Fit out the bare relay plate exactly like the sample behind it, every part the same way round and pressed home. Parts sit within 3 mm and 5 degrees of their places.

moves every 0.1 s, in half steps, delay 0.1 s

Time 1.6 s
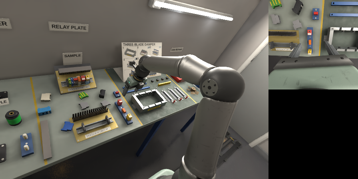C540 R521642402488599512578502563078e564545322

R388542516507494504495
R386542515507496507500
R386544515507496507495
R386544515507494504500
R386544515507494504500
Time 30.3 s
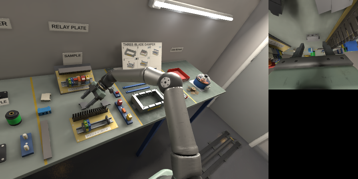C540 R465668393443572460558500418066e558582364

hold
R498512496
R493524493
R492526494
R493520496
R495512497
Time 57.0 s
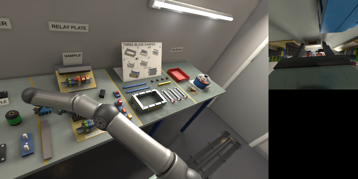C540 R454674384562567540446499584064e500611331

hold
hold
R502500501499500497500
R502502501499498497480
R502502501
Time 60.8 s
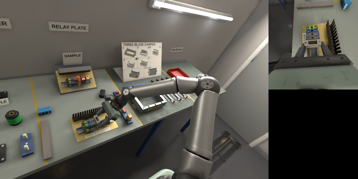C540 R489668361443574464447500585053e596576363

R497516498501500498500
R497518498502500497500
R497522498503500495500
R497526498
R495526497503500495500
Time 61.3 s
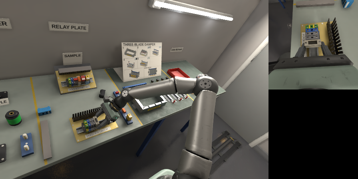C540 R488669361444575465447500585053e595576363

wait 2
R498512499501500498500
R500500500499500502500
R500496500
R500496500
hold
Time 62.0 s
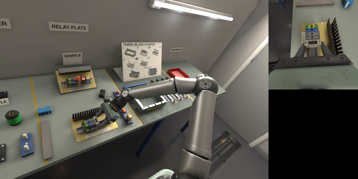C540 R488669361444575465447500585053e595576363

hold
R500498500499500502510
R500500500
hold
hold
hold
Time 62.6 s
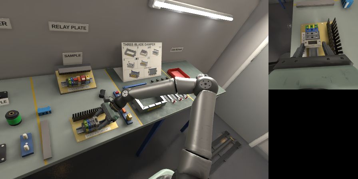C540 R488669361443574464447500585063e595577363

hold
R507480504
R513460516501502498500
R514458555501512496500
R507466597501524496504
R501474635504534498500
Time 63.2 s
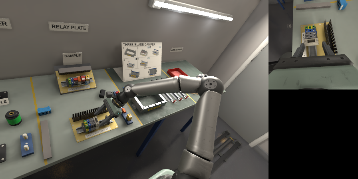C540 R491662367443575467451501587063e598572359

R500492633502534497504
R501500628502534497500
R501502631501536498504
R499500630501536498500
R498504624502534501500
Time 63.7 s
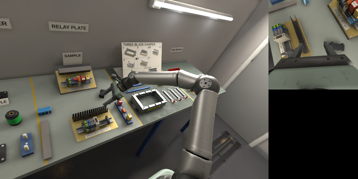C540 R491660405437577488483501599074e592576363

R495514593502524501500
R494524559502516501500
R491522528
R494518508
hold
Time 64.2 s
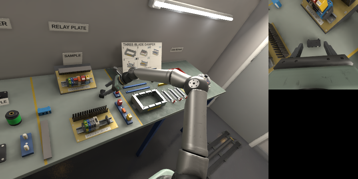C540 R490664423436577499499500600074e588582368

R498504499
hold
hold
hold
R491520499500502500500
R484538499
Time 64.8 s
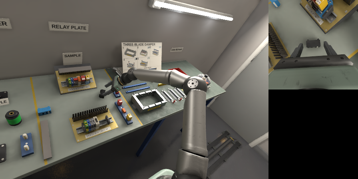C540 R490665423436577500499500600074e587583368

R484542499
R490534501
R493522500
R494510501500500500473
hold
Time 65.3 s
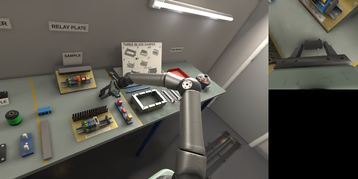C540 R486674423436577500500500600073e585587371

hold
hold
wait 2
R500480500
R501454498497502501500
R502422489490508501500
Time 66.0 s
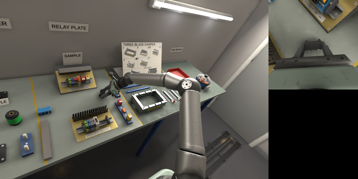C540 R486671423436577500500500600057e585585370

R505408479478518500500
R505432465465530498500
R506468456453540498500
R508486452449544497500
R509490451449542497500
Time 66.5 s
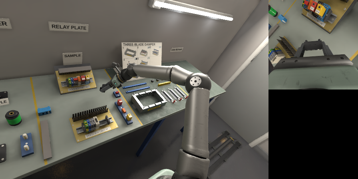C540 R488655414436576494527530591057e585571361

R508494452450542495500
R508496452448544494500
R509496451450542493500
R509498451448542491500
R508500452449542490500
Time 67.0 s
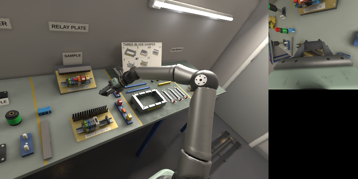C540 R490653401435574484560563548057e584564354

R508498452450542488500
R508500452448540487500
R508500452448540487500
R508500452450540485500
R509502451451540484500
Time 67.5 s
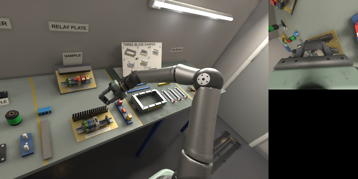C540 R492653387435571474576564487057e581559348

R509502451449540483500
R509504451449540483500
R508504452447538481500
R508508452449538480500
R508516452451536479500
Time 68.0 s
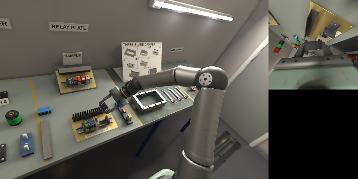C540 R495654374435567465568530433057e578555343

R507526454454532479500
R500542468468522486500
R490550479487510494500
R491540489
R492522494500500500500
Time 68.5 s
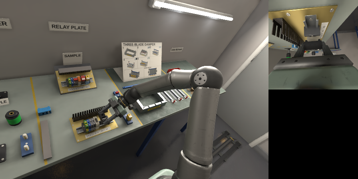C540 R494664364435564459553500415057e576559348

hold
R498502499500500500500
R500500500
hold
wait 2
R497506501
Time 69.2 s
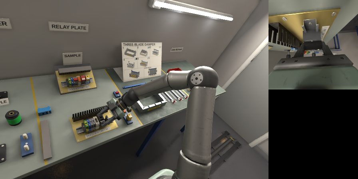C540 R493666364435564459553500415057e575559348

R494512498501500498500
R497514498
R498514499
R498516499501502498500
R497518498502502497500
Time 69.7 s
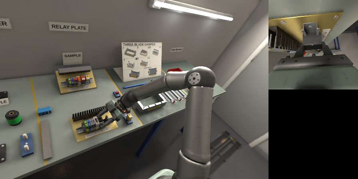C540 R492669363435565460553500415057e574561350

R497520498502500497500
R497524498502500494500
R497526498
hold
hold
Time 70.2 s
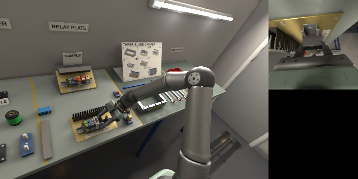C540 R492670363436565460553500415057e574561351

R498510499501500498500e504506505
R500500500500500500500
R500498500
R500496500499500502500
hold
hold
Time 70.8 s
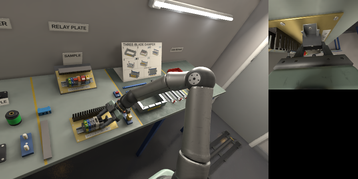C540 R492670363435565460553500415057e575562351

R500498500500500500510
R500500500
hold
hold
hold
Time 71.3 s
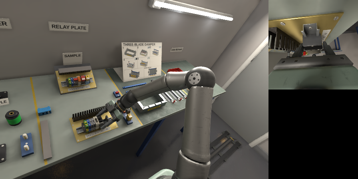C540 R492670363435565460553500415067e575562351

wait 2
R507480504
R512458508502498501500
R499432509512496501500
R478416507523492501500
R451434501541482504500
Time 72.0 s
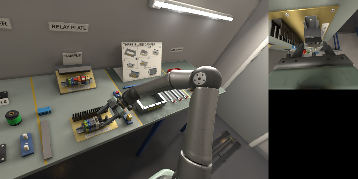C540 R492658365436567463555506416067e575553340

R431468502554476502500
R421488502558474500500
R421490500559472499503
R422494501558472496500
R424498502558472493500
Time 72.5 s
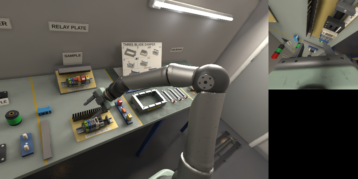C540 R473650365443581486572542446070e564549330

R423500504556470492500
R421500502556470489500
R424502502555470486500
R425502500554468484503
R424502502552470480500
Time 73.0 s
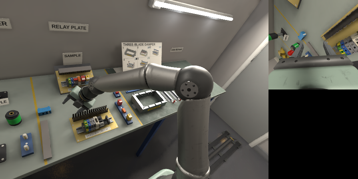C540 R451650366451586516587550496071e544551319

R424504502552470477500
R424508502554470474500
R426512503552470472500
R426524503548472472500
R436540505543478471500
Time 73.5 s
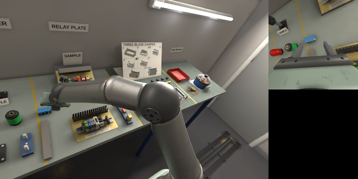C540 R429652366462581544589519542073e519562303

R457554507529486481500
R482556509513494492500
R497542512
R498524506
R499510504
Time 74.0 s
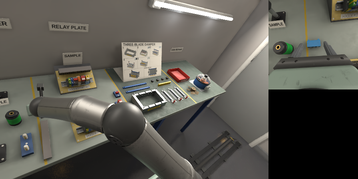C540 R421664368467577555585500552073e508572299

hold
hold
hold
hold
R498518506
R496536514500502500500
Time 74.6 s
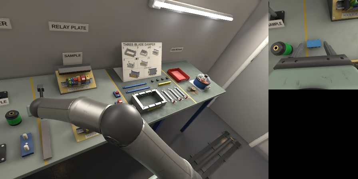C540 R421666369467577555585500552073e508574299

R494542516
R495534511
R496522507
R496512502500500500474
hold
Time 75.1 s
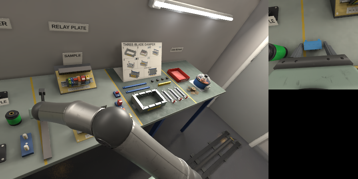C540 R419674371467577555586500551071e504579301

hold
hold
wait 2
R500478500
R503452499499500502500
R507416500495502504500
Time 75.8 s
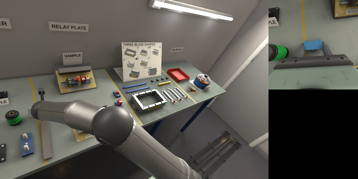C540 R419669371467577555586501551057e506576301

R519396501490506508500
R549412499473516518500
R576446498458524527500
R587470500449530529500
R589484497448532528500
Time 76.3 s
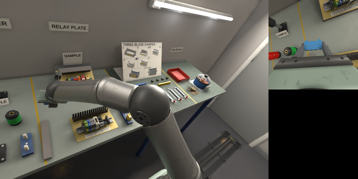C540 R434650371460583538590529531057e527557310

R587492496446532526500
R589494497444532522500
R588496499443532520500
R589500497443532517500e595486556
R589502497442532514500e587492549
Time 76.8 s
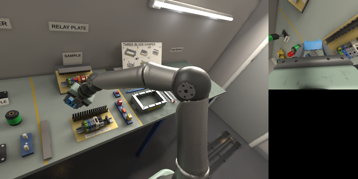C540 R459648370449586508583552481057e554549325

R589502497441532513500e578496538
R587502496440530510500
R588502499440530507500
R588506499437530504500
R589512497437528501500
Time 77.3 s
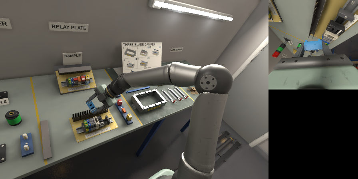C540 R483648369440577478566533432057e571549332

R588522499438526499500
R580534499443522498500
R547548495463514497500
R513554495484506499500
R497540493
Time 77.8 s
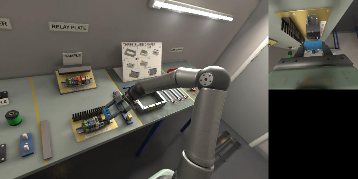C540 R499659368435564459553500415057e578556344

R497522498
R497508498
hold
R500500500
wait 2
R498500499
R497502498499500497500
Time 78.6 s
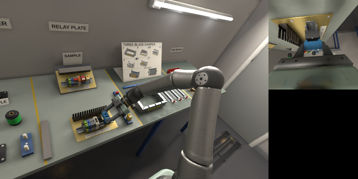C540 R499662367435564459553500415057e578557346

R497506498
R498510499
R502518501
R502524501
R500526500
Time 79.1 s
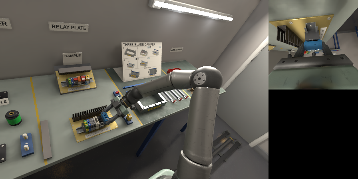C540 R498665367436565459553499415057e577559348

R500526500
R500522500503500499500
R498518499502500497500
R497520498
R495524497502500497500
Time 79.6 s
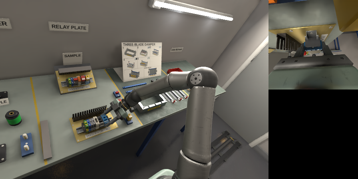C540 R498669367436565460553500415057e576561351

R495524497503500495500
hold
hold
R498510499501500498500
R500500500500500500500
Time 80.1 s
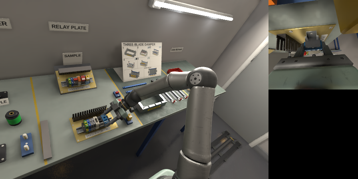C540 R498670367436565459553499415057e576561351

R502498501
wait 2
R500498500502500501510
R500500500
R500500500500500500500
hold
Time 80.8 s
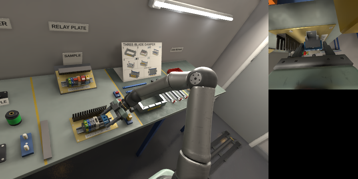C540 R498670367436565459553500415067e577561351

hold
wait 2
R508480506
R519462515502500497494
R540460534515500478500
R557468551526500457483
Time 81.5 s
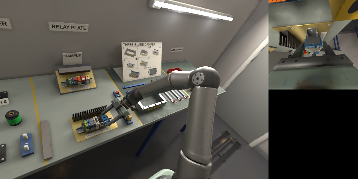C540 R501664369438568461553500415061e576556344

R565480561534500446500
R566494566536500442491
R568500567537500441500
R566502564536498442500
R549510552529498457500
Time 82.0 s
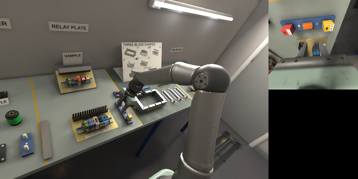C540 R520661386482598488553500415041e565549330

R530520535519500472500
R516522516510500485500
R505518503
R503510499
R500504500
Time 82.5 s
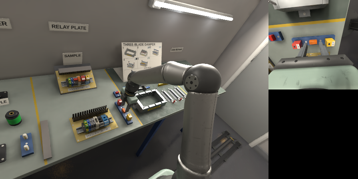C540 R526665392500600500553500416041e561550331

hold
hold
hold
R499512502
R499524502500502500500
R498526499
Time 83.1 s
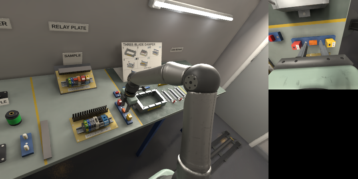C540 R526667393500600500553500415041e560551332

R498522499e501508513
R500514500
R502508501500500500479
hold
hold
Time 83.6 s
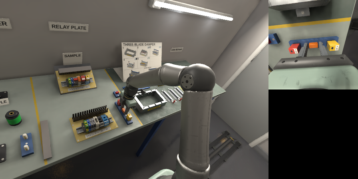C540 R526671393500600500553500415030e560552334

hold
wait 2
R500482500
R496460495
R472446477
R446446454
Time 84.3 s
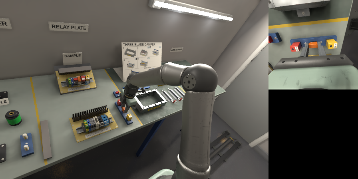C540 R525665392500600500553500415030e561550329

R428454439
R420466429
R417472427
R417470427
R417470427
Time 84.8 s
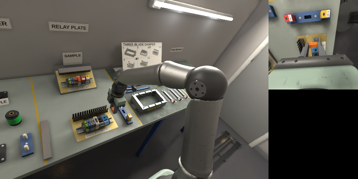C540 R503654374500600500553500415030e556546318

R422476433
R448504455
R474532478
R490534493
R497520498500498500500
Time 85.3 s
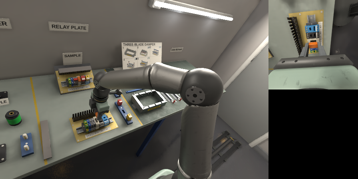C540 R489655361500600500553500415030e550547317

R500508500
hold
hold
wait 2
R500502500
R500506500501502498500
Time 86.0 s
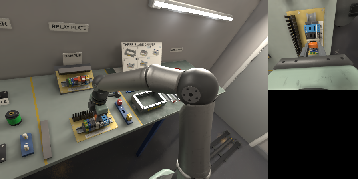C540 R489657361500600500553500415030e550548317

R500508500
R500510500
R502516501
R500520500
hold
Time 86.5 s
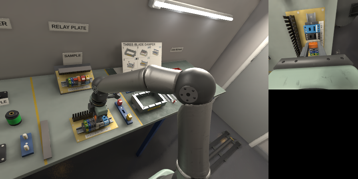C540 R489659361501600501553500415030e548548318

hold
R500520500
R500528500
R501530498
R501526498
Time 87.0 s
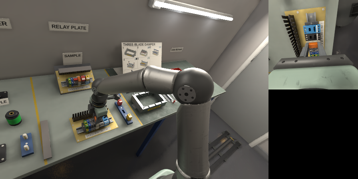C540 R489661361500600501553501415030e548549318

hold
hold
R500512500
R500500500
R500498500
hold
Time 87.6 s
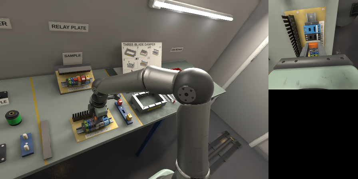C540 R489661361500600501553500415030e548549318

hold
R500498500500500500510
R500500500
hold
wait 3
R500478500
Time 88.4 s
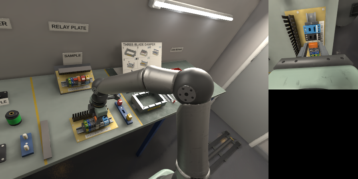C540 R489661361500600501553500415040e548549318

R504460508500500500497
R518466546e516498516
R529486589498500499497
R535500613
R536508616500500500495
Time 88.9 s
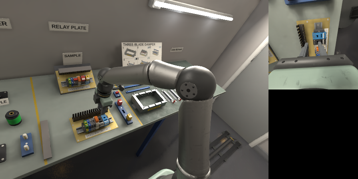C540 R494654378501600500553500415034e551550324

R537510617
R539512618502500501496
R539512618
R539512618500498500496
R539514618
